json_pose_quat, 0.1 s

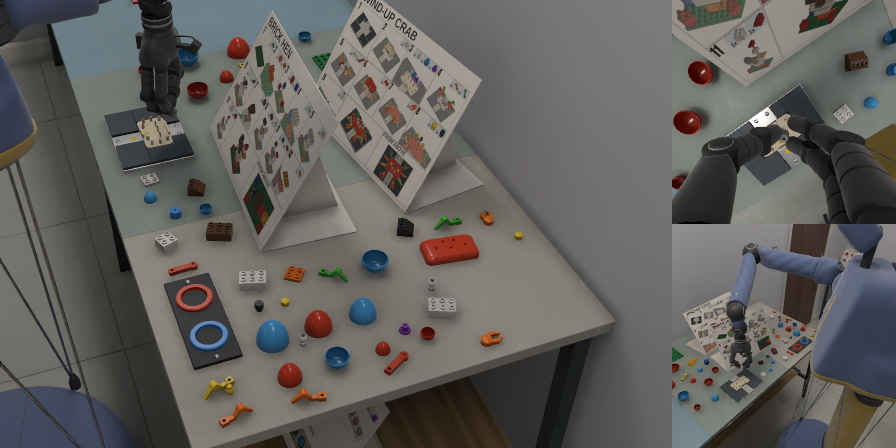R 549 21 907, -1 -2 -100, -90 -44 2, 5, tips 0 -14 176, 15 14 178, -15 13 178. Base. Camera -405 -1341 1999, 55 51 -66, 69 -73 1
{"arm": {"position": [0.549, 0.021, 0.907], "rotation": [0.011, 0.848, -0.530, -0.001], "gripper": 0.005, "thumb": [0.000, -0.014, 0.176], "index": [0.015, 0.014, 0.178], "middle": [-0.015, 0.013, 0.178]}, "base": [0.000, 0.000, 0.000]}

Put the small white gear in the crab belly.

{"arm": {"position": [0.557, 0.056, 0.887], "rotation": [0.005, 0.848, -0.530, -0.001], "gripper": 0.003, "thumb": [0.000, -0.013, 0.176], "middle": [-0.015, 0.012, 0.178]}}
